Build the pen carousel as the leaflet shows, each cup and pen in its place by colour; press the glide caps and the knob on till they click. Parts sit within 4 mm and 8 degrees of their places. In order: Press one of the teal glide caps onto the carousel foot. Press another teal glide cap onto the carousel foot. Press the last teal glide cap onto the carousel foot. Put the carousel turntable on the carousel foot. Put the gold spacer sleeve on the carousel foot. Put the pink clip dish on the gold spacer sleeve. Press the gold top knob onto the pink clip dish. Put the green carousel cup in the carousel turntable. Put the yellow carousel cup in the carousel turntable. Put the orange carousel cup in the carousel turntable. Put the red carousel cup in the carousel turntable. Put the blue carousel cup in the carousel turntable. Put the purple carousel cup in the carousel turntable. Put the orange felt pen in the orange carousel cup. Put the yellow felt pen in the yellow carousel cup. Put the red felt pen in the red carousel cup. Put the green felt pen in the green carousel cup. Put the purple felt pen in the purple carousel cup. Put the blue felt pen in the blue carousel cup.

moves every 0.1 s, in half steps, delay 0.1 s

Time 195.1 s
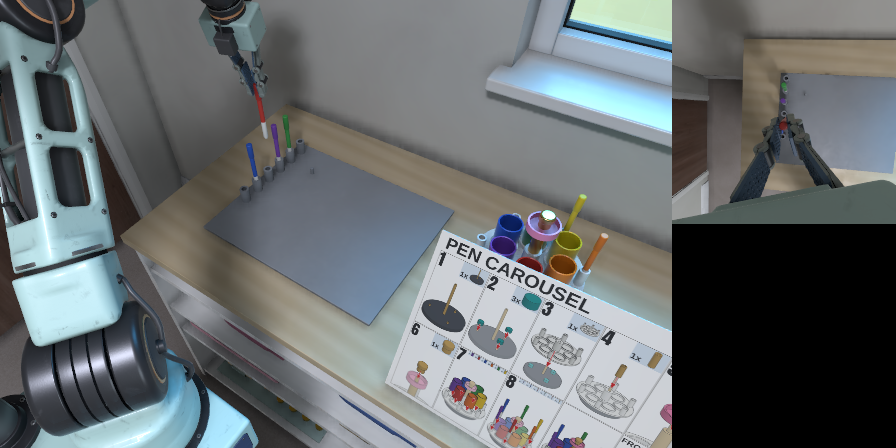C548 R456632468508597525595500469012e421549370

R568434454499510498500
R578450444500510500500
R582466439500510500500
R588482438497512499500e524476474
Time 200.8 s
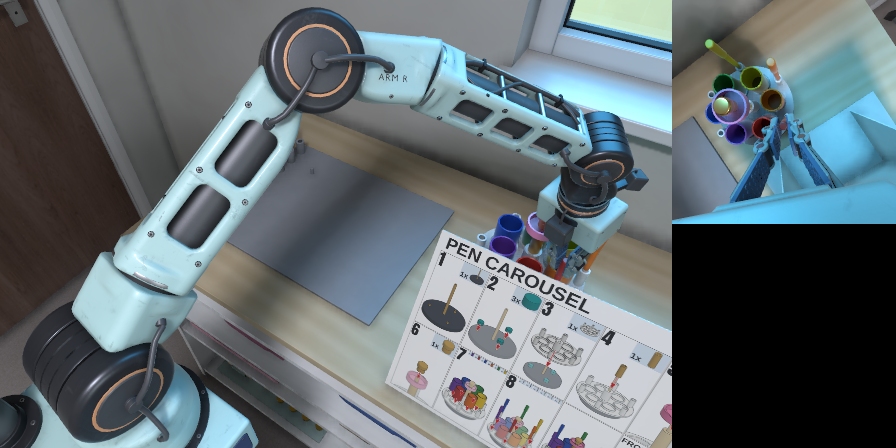C548 R589660373521597515558500419012e493559357

R500502500500500500510
R500502500500500500507
hold
hold
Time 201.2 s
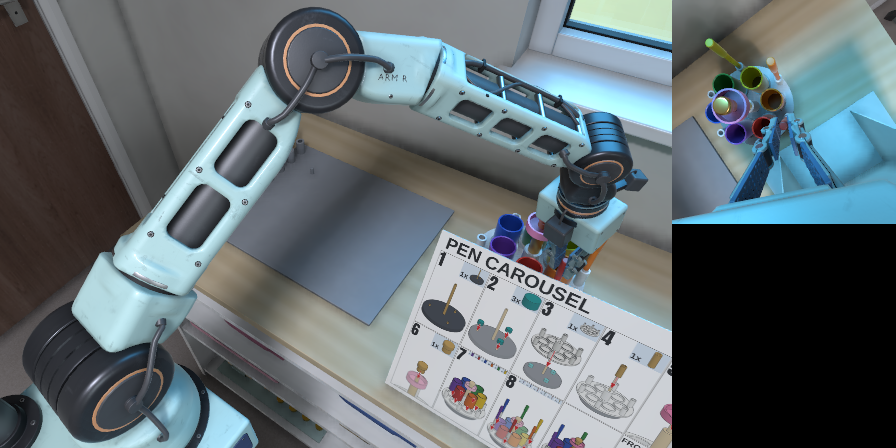C548 R589660373521597515558500419019e493559357

R500492500
R500470500
R500442500
R500416500500498500500e482474491
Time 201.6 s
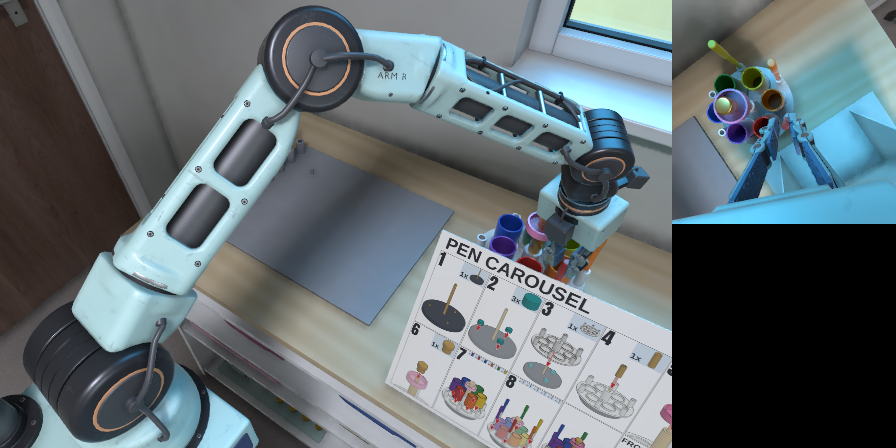C548 R589658373521597515558500419019e492558357

R498398501502496499500e479468487
R493396505500494500500e480468485
R489396512500494500500e478470486
R475402524500494500500e470468489
